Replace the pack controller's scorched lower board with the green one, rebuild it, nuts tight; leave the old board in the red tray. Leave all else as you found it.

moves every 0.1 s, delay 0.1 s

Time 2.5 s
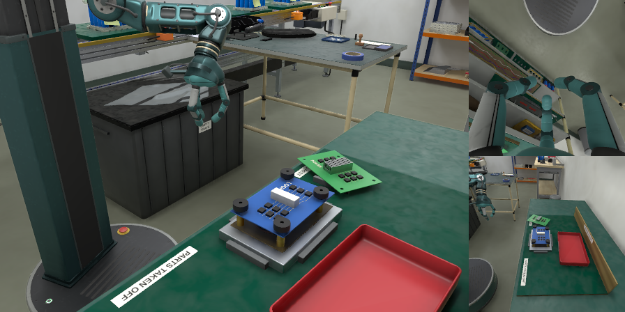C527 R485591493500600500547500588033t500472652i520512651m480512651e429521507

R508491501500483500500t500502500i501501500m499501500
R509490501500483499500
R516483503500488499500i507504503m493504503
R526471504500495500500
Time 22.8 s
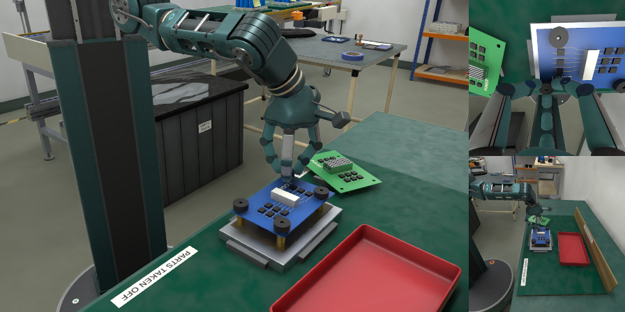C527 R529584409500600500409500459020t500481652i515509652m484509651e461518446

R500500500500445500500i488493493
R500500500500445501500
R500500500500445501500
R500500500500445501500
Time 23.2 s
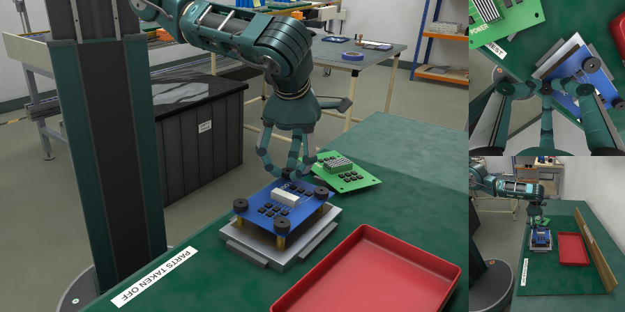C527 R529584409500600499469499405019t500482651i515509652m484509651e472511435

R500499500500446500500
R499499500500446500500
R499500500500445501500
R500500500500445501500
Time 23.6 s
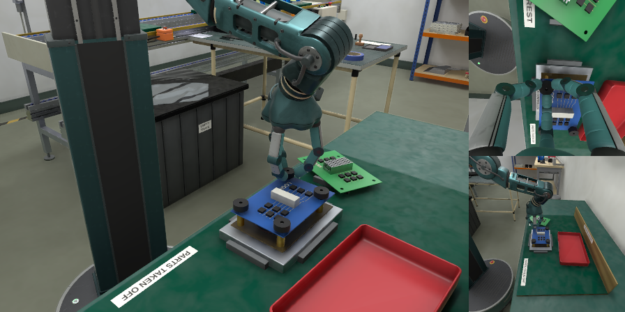C527 R529584409501600499549499413019t500482651i515509652m484509651e486501430

R500499500500446500500
R499499500500445500500
R499500500499445500500
R499500500499446500500i489492494m510494495
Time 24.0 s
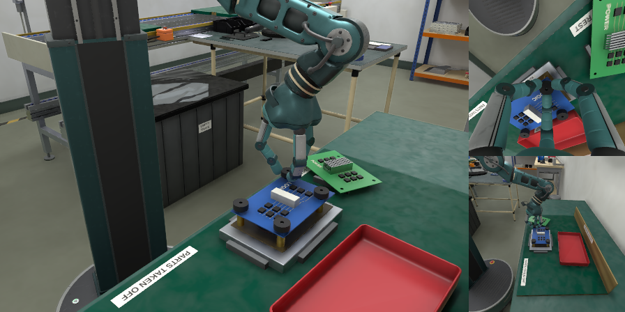C527 R529583409501600501598499478019t500482651i515509652m484509651e494496433

R499500500499446500500
R500500500499445500500
R500500500499445500500i489492494m510493495
R500500500499446500500i489492494m510493495
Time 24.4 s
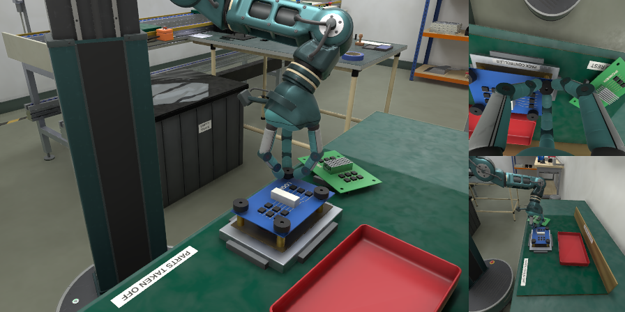C527 R529583410501600500587499549019t500482651i515509652m484509651e486506443

R500500500499446500500i489492494m510493495
R500500500500445500500i489492494m510493495
R500500500500445500500t500509496i489492494m509493495
R499500500499445500500i489492494m509493495
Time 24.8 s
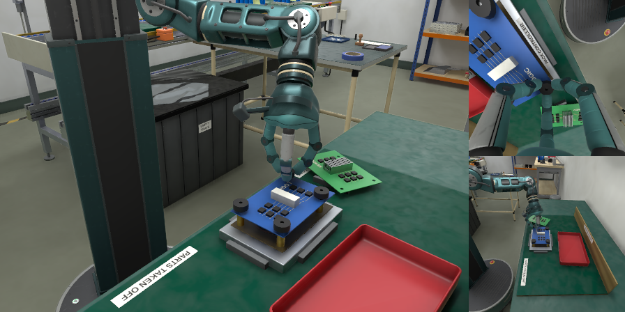C527 R529583410500600501512499599019t500482652i515509652m484509651e472515450

R500500500499447500500t500505498i494495497m505496497
R500500500500450500500t500501500i499500500m501500500
R500500499500457499500t500499500i501500500m499500500
R500499499500476499500t500498500i501501500m499501500
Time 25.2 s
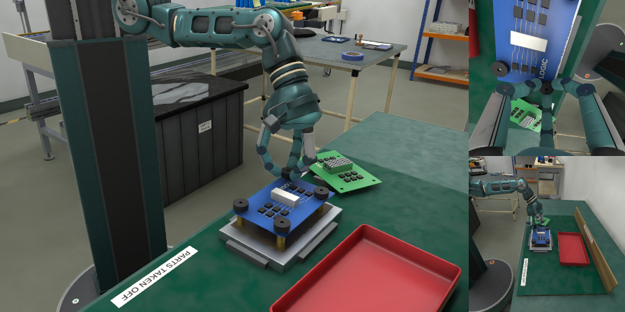C527 R529583410500600500439500579021t500481652i516509652m483510652e460520453

R500499500500499500500t500498500i501501500m498501500
R500500500500522500500t500497500i502501500m498501500
R500500500500540500500t500496500i505503500m496502500
R500500500500549500500t500496500
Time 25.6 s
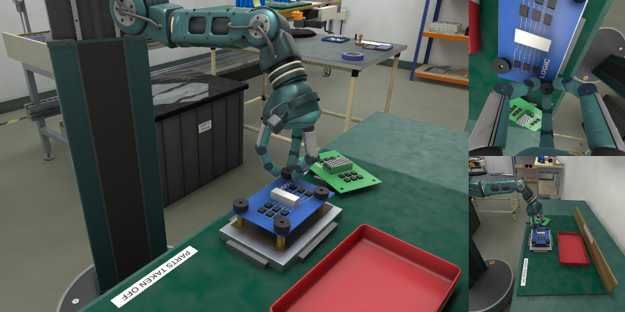C527 R529583410500600500441500580025t500479652i518510652m482511652e459520453

R501499500500553500500t500497500m497502500
R500500500500554500500i502501500
R501500500500555500500
R501500500500555500500
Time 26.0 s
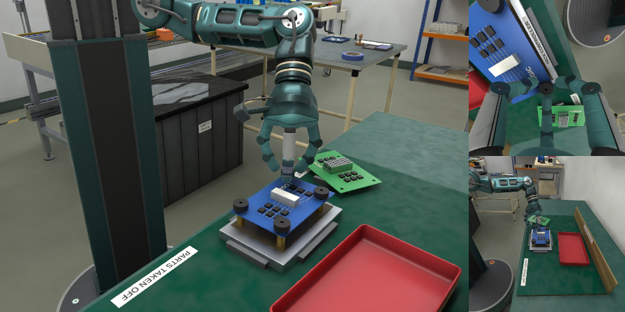C527 R528583410501600500524500597035t500474652i522513652m478513652e470516451

R501499499501554501500
R500500499501554501500
R500500500500554500500
R500499500500555500500
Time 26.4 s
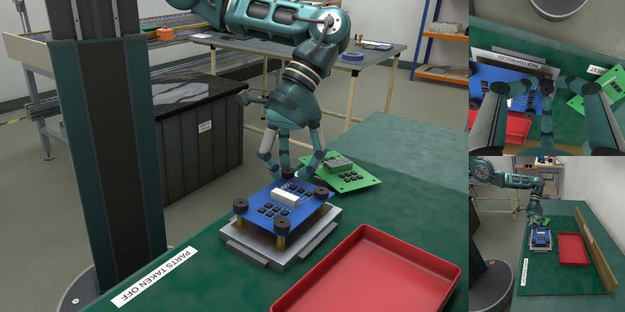C527 R529583410500600500588500548035t500474652i522513652m478513652e485507444

R500499499501555500500
R500499499501554500500
R499500499500554500500
R499500499500555500500
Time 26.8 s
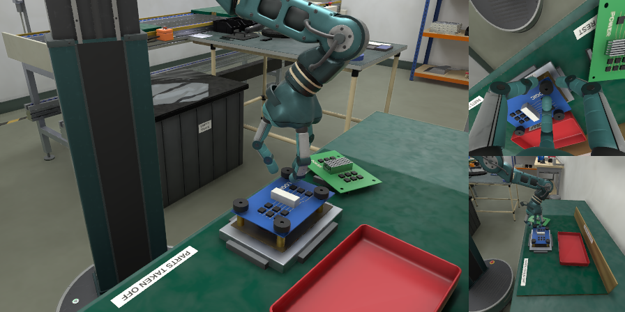C527 R529583410500600500594499467035t500474652i522513652m478513652e493497434

R500500500500555500500
R499500500501554500500
R499500500501554499500
R500500500500554499500
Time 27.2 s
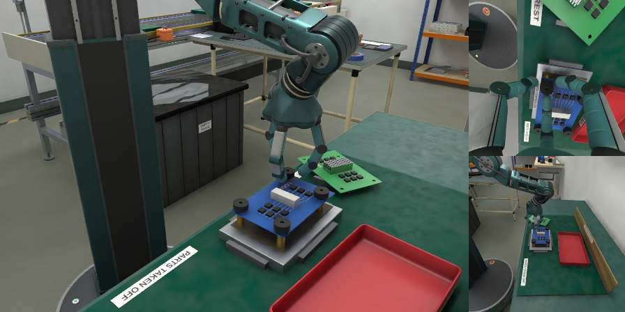C527 R529583409500600500549500413035t500474652i523513652m478513652e488499429

R499500500500554499500
R499500500500554500500
R499500501500554500500
R500500501500555499500
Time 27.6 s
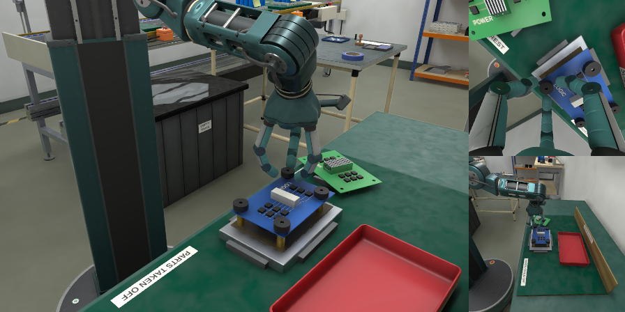C527 R529583409500600499459499409035t500474652i523513652m478513652e474510434

R499500500500555499500
R499500500500554500500
R499501501500553500500
R500501501500552499500
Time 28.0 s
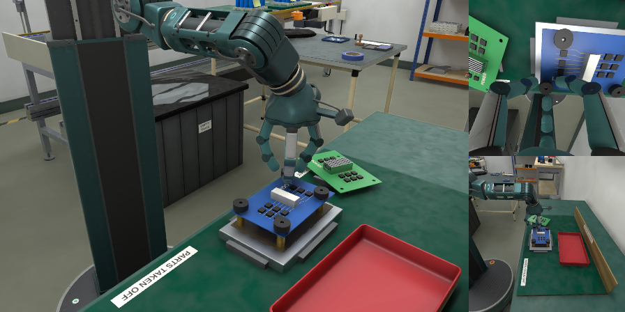C527 R528583409499600500409499459035t500474652i523513652m478513652e462517444

R500500501500549499500
R501500500500537499500t500504500i496498500m503498500
R501501500500518500500
Ri496498500
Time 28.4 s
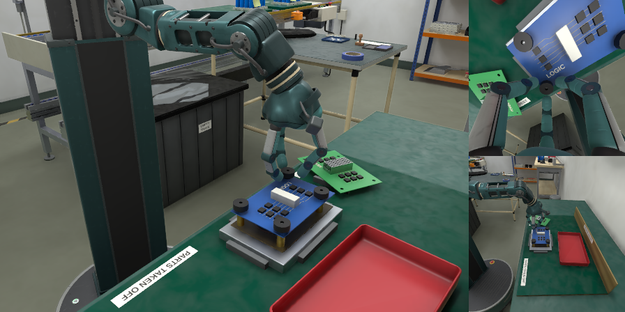C527 R529583409501600500405501530032t500476652i521512652m479512652e457520451

R500501500t500504500i496498500m503498500
Ri496498500m503498500
Rt500503500m503498500
Rt500501500i498499499
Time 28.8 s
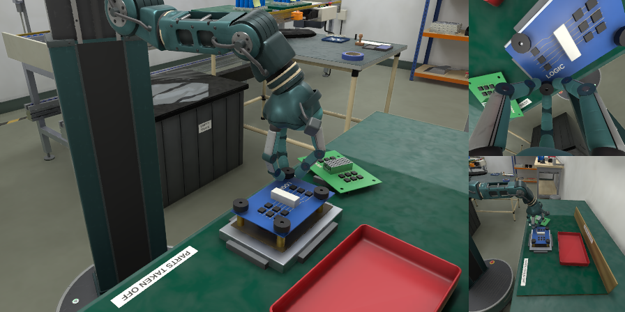C527 R529583409500600500405500531023t500480652i517510653m482510652e457520451

R500500501500489500500t500505498i493496496m506497497
R499500500500470500500t500509495i488493493m511494494
R499501500500456500500t500510495i488493493m511494494
R500500500500449500500
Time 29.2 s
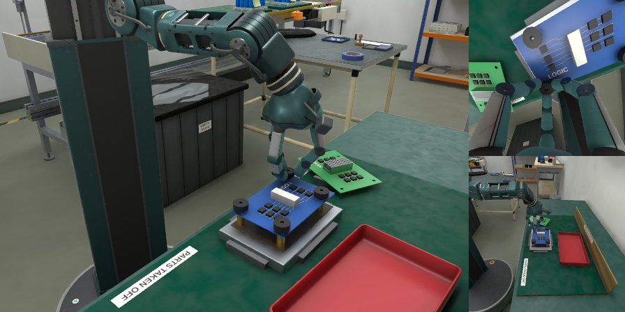C527 R529584409500600500400500502020t500481652i515509651m484509651e458520450

R500499500500446500500
R500500500500445500500
R500500500500445500500
R500499500500445500500
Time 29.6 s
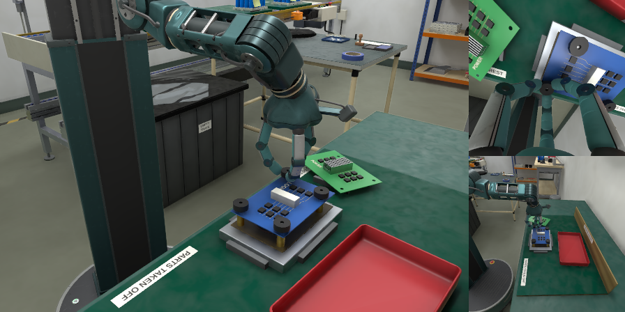C527 R529584409500600499430500429020t500481651i515509651m484509651e465516441

R500499499500445501500
R500500499500445501500
R500500500500446500500
R500499500500446500500
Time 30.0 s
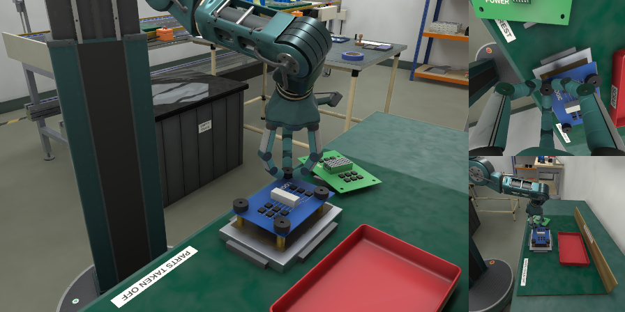C527 R529584409500600499496499400020t500481651i515509651m484509651e478507432

R500499500500445501500
R500500500500445501500
R500500500500445500500
R500499500500445500500
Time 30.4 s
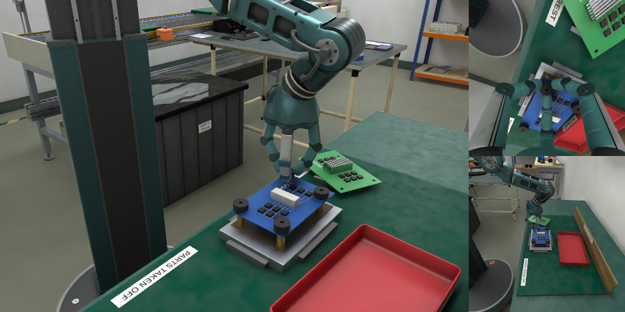C527 R529584409501600500578500437020t500481651i515509651m484509651e491496429

R500499500499445500500
R500500500499446500500
R500500500499446500500
R500500500499445500500i489492494
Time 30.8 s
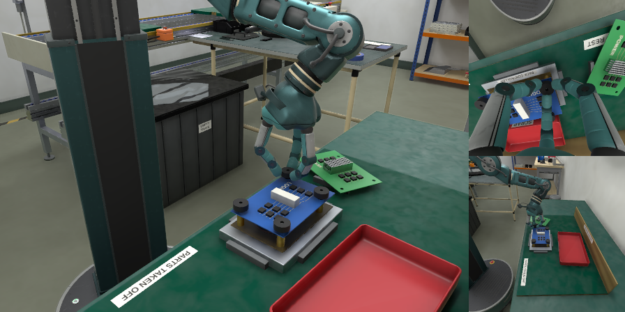C527 R529584409501600500599499515020t500481651i515509651m484509651e491500437

R500500500499445500500i489492494
R500500500499445501500i489492494
R500500500500446501500i490492494
R500500500500446500500i490492494m509494495
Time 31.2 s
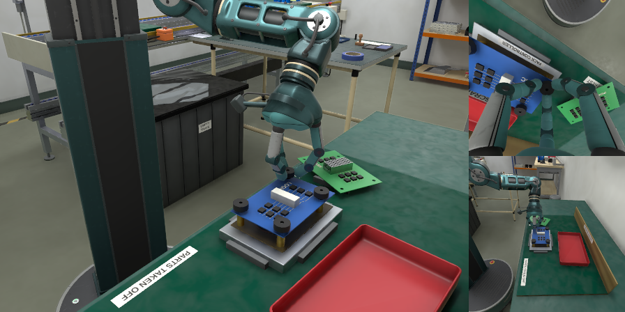C527 R529583409500600500563500577020t500482651i515509651m484509651e480511447

R499500500500445499500i490492494
R499500500500445499500i489492494
R499500500499446500500t500505498i493495497m506496497
R499500500499449500500t500501499i498499499m502499499
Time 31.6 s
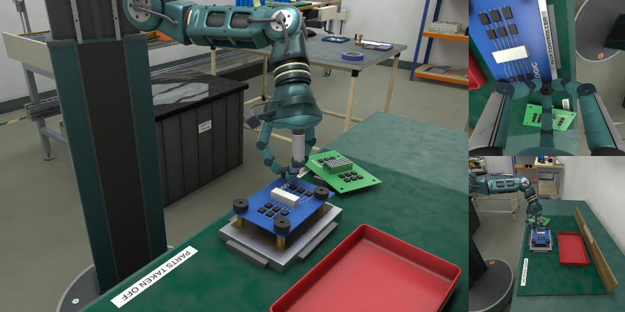C527 R529583409500600501485499599020t500482651i515509651m484509651e466518452

R499500500500454499500t500499500i501500500m499500500
R500499500500472499500t500499500i501501500
R500499500500494500500t500498500i502501500m499501500
R500499500501518500500t500498500i502501500m498501500
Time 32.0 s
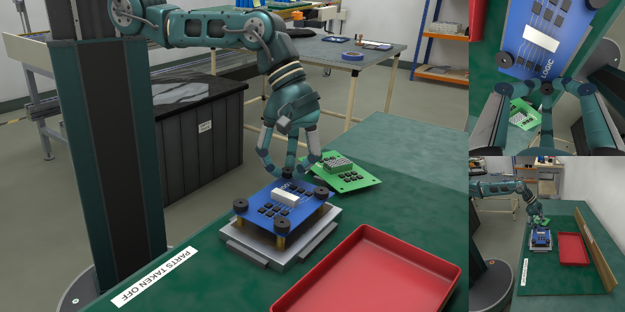C527 R529583409500600499429501571024t500480652i517510652m483510651e458520453

R500500500501538500500t500497500i503502500m497502500
R500501501500548500500i503502500
R500500500500552500500t500497500i503502500m497501500
R501500500500554500500t500498501m498501501
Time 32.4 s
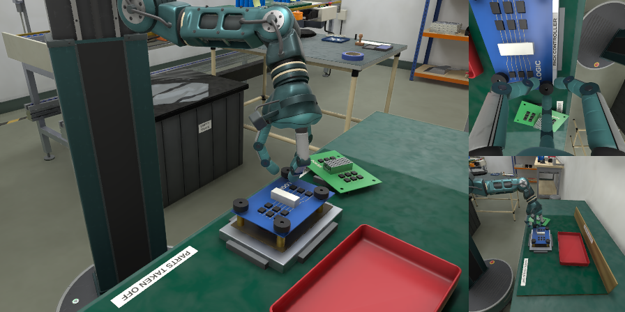C527 R528583410500600500470500595029t500477652i520511652m480512651e463519453

R501499500500555500500t500498501i502501501m498501501
R501499500500555500500
R501500500501555500500t500499500
R500500500501555500500
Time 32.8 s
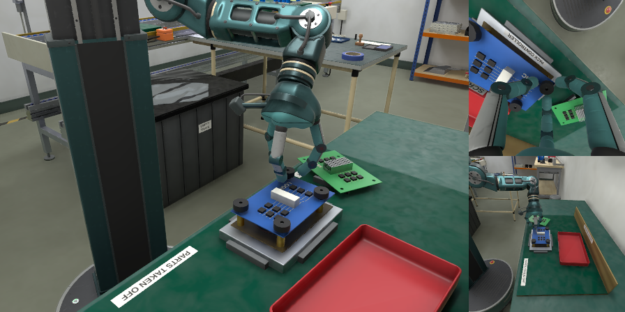C527 R529583410501600500558500581035t500474652i522513653m478513652e476513449

R500500499501554501500
R500500499501554501500
R500499499500554500500
R499499499500554500500
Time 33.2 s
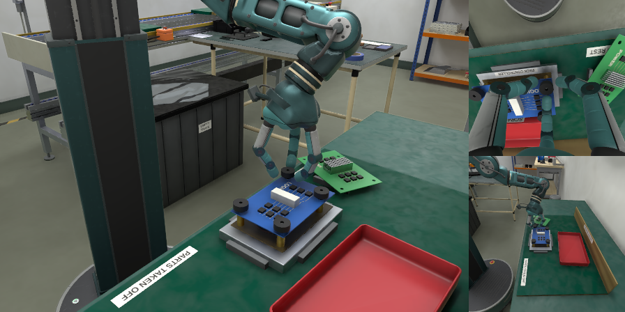C527 R529583410501600500599499512035t500474652i522513653m478513652e490502440

R499499500500555500500
R500500500501555500500
R500500499501554500500
R500500499500554500500
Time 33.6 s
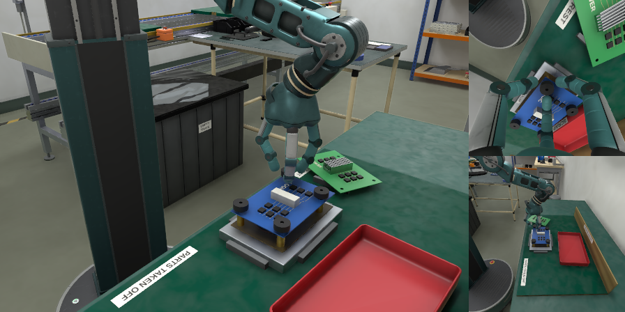C527 R529583409500600500576500435035t500474652i522513653m478513652e493496431

R499500500500554500500
R499500500500554499500
R499500500500555499500
R499500501501554499500
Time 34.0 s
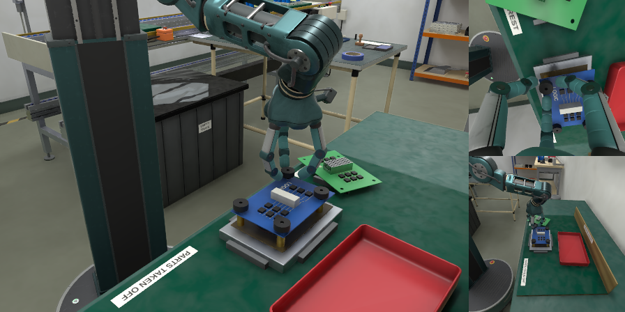C527 R529583409500600499503499400035t500474652i522513653m478513652e482504431

R499500501501554499500
R499501500500554500500
R499501500500555500500
R500500501500555500500
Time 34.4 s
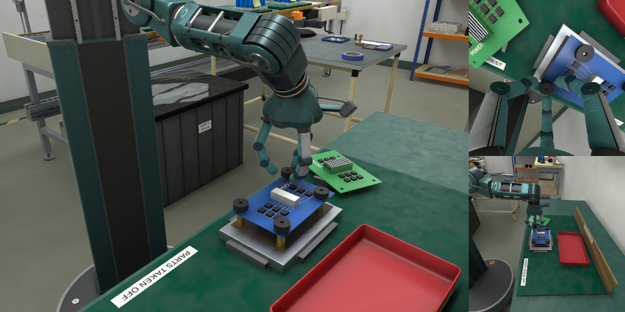C527 R529583409500600500428500430035t500474652i522513653m478513652e468514438

R500500501500554500500
R500500501500552500500
R500500500499549499500
R501500500499540499500t500504500i496497500m504498500
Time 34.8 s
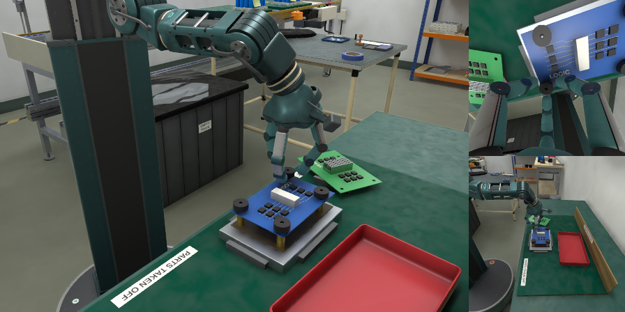C527 R528583409500600500400500504035t500474652i522513653m478513652e459519448

R501501501500522499500t500505500i495497500
R500502501i495497500m504498500
Rt500505500i496498500m504498500
Rt500502499i496498498m503498499
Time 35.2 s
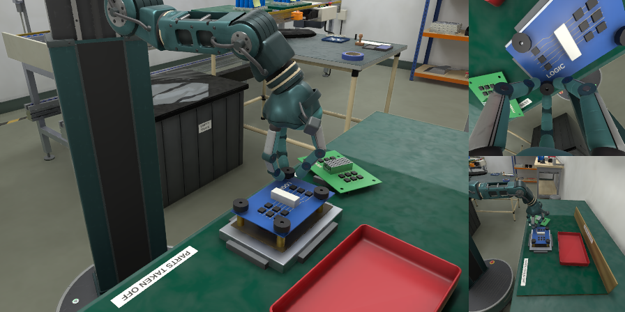C527 R529583409501600500405501531026t500479652i518510653m481511652e457520452

Rt500506498i492495496m508496497
Rt500506497i490494495m509495495
R500500500500492500500t500507497i490494495m510494495
R500500500500474501500t500507497i490494495
R500500500500459501500
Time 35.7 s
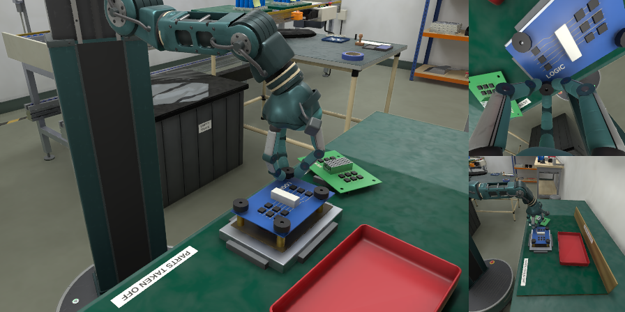C527 R529584409501600500404501527020t500481651i516509652m484509651e457520451

R500500500500450500500t500507497i489494495m510494495
R499500500500446500500t500509496i488493493m511493494
R500500500500445500500t500510495i486492492m513492493
R500500500500445500500i486491492
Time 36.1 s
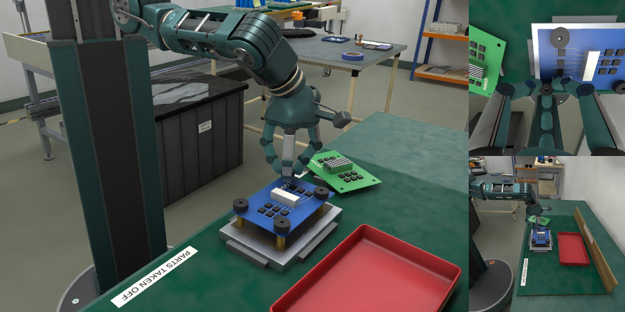C527 R529584409500600499410500457020t500481651i515509652m484509651e462517444

R499499500500445500500
R499499500500446501500
R499500500500446501500
R499499500500445501500
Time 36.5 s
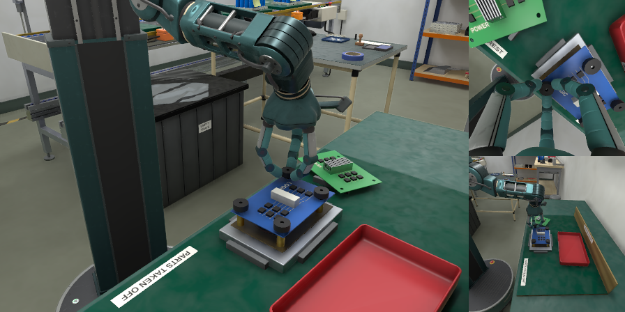C527 R529584409501600499461499408019t500482651i515509652m485509651e474510434

R499499500500445501500
R500500500500446501500
R499499500500446500500
R499499500500445500500
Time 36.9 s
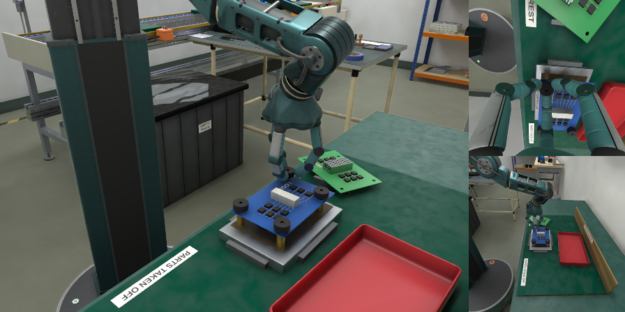C527 R529584410500600499551499414019t500482651i515509652m484509651e488499429

R500500500500445501500
R500500499500445501500
R500499499500445500500
R500499500499446500500
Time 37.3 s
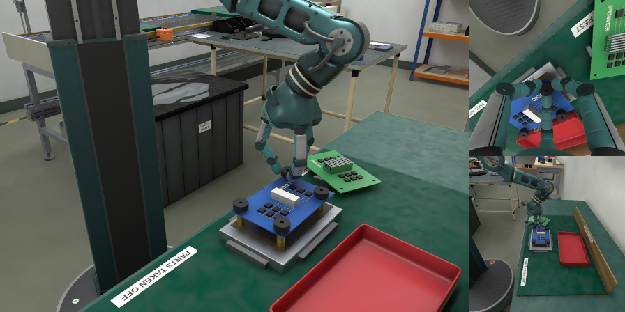C527 R529584410500600500598500480019t500482651i515509652m484509651e494496434

R500500500499446500500
R500500499499445500500
R500500500499445500500
R500500500499446500500i486491492m513491492
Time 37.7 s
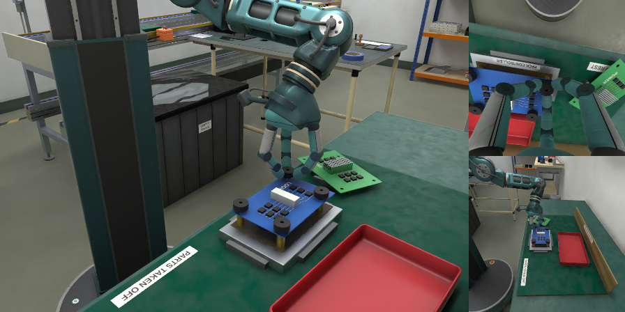C527 R529584410500600500581500559019t500482651i515509652m484509651e484508444

R500500500500445500500
R500500500500445500500
R500500500500446500500
R500500500500446500500
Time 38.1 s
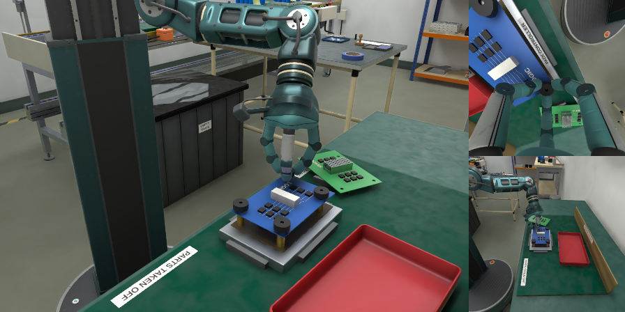C527 R529584410500600500510500599019t500482651i515509652m485509651e470516451

R500500500500448499500
R500500500500452499500
R500498500499467499500
R500497500499486499500
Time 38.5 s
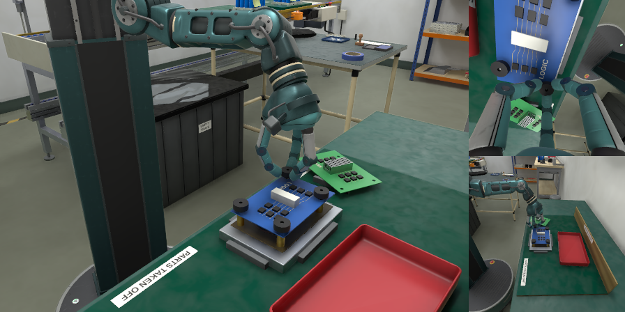C527 R529583409500600501437499578019t500482651i515509652m485509651e459520453

R500496500
R500496500500500500500
R500496500
Ri487491493m513491493
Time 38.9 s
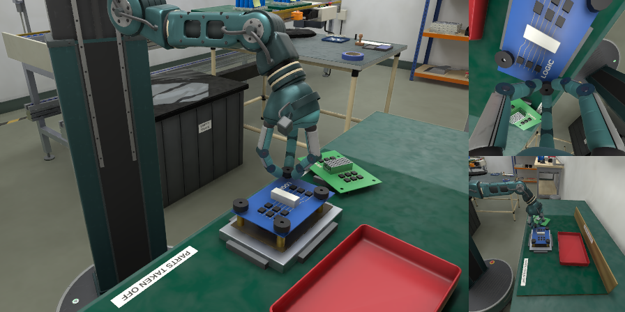C527 R529583409500600500428500569019t500482651i515509652m484509651e458520453

Ri487491492m513491492
Ri487491492m513491492
Rt500509496i488492493m512492493
R500498501t500504498i494496497m506496497
R500500501t500499500i501500500m499500500
R500500501500501500500t500499500
R500499500500503500500t500498500i501501500m499501500
R499499500500517500500t500498500i501501500m498501500
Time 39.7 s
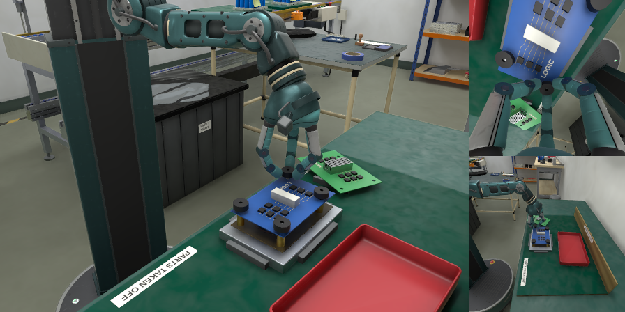C527 R529583409500600500429501570023t500480651i517510652m483510652e458520453

R499500501501535500500t500496500i503502500m497502500
R500501501501545500500t500498500
R500501500500549501500t500498500i504502500m497502500
R500500500500551501500t500498501i503502500
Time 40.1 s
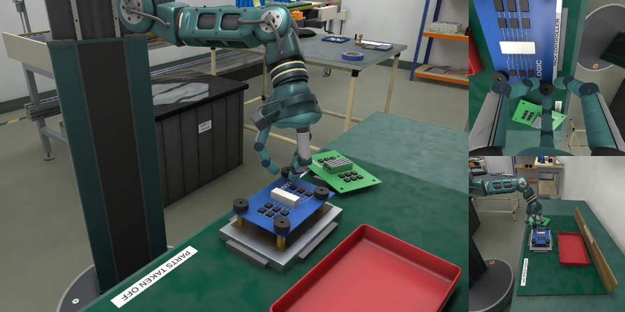C527 R528583410501600500475500597029t500477651i520511652m480512652e462519453

R501500500500551500500t500497501m498501500
R501500500500550500500
R501500500500550500500
R500500500500550500500
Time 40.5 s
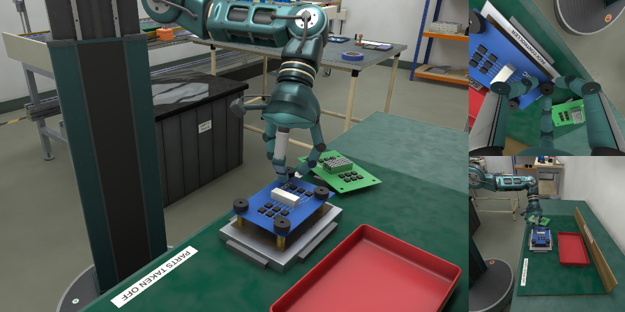C527 R529583410501600500549500587035t500474652i522513652m478513652e475514449

R500499500501550500500
R500499500501550500500
R500500499500550500500
R500500499500550501500
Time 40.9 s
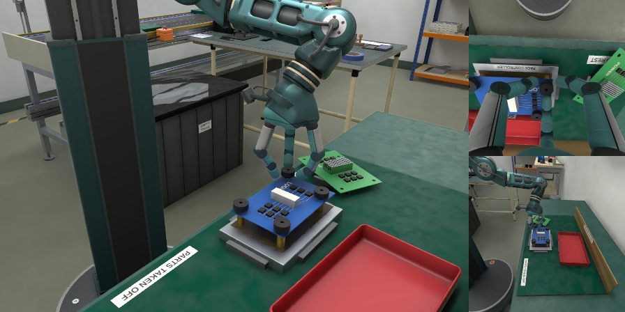C527 R529583410501600500596499529035t500474652i522513652m478513652e487505442

R500499499501550500500
R500500499501537500500t500505500i496498500m503498500
R499501500500516500500
R499501500500504500500t500505500i496498500m503498500
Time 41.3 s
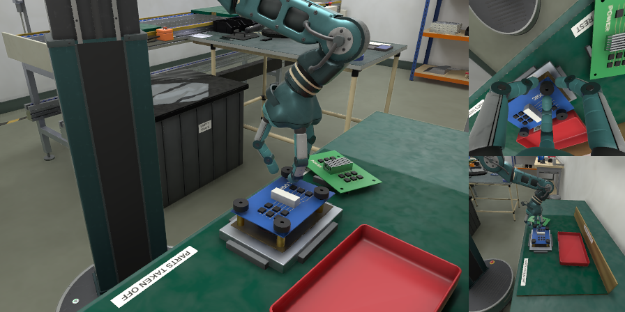C527 R529583409500600500595500470034t500475652i522513652m478513652e494496433

Rt500504500i496498500m503498500
Ri497498500m503498500
Rt500501500i499499500m501500500
R500500500500499500500t500504498i494497497m505497498
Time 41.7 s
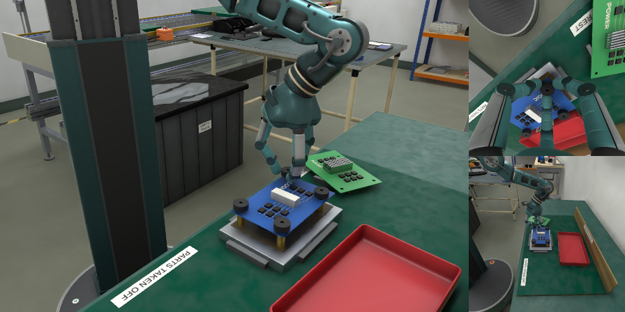C527 R529583410500600500594500467023t500481652i517510653m482510652e494496433

R500500500500486500500t500508496i489493494m511494495
R500500500500466500500t500512494i484491491m515491492
R500500500500453500500
R500500500499450500500
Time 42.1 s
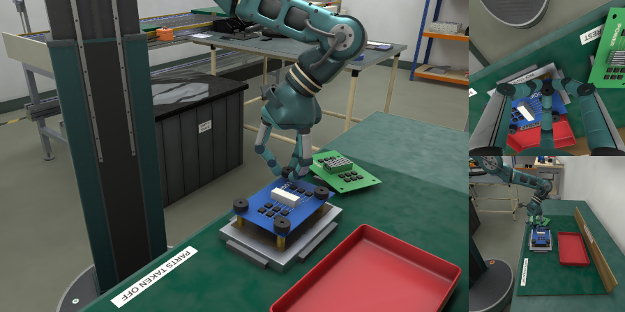C527 R529584409500600500600500500019t500483651i516509652m484509651e493498435

R500499501499449500500
R500500501500449500500
R500500500500449500500
R499500500500449500500
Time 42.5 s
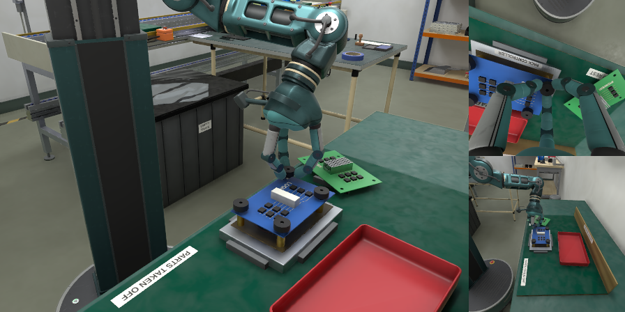C527 R529583409500600500571500570019t500483651i516509651m484509651e484508445

R499500501499450500500
R499500501499450500500
R499500501500449500500
R499501500500449500500
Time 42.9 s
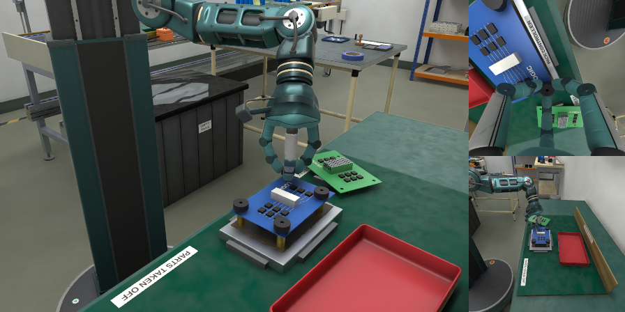C527 R529583409500600500502500600019t500483651i516509651m484509651e470516451

R499501500500451500500
R499501501500452500500
R499500500500463499500
R499498500501482499500
